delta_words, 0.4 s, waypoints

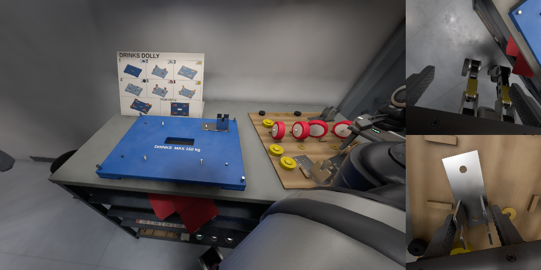R 515 354 303, 0 100 0, -38 0 93, 52. L -327 150 80, 0 100 0, 83 0 56, 110. Base. Head -34 42. Camera 1259, 0 67 74, 100 0 0

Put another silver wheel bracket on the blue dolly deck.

R up 1 tipaway 0 close 52 L right 0 B500500500
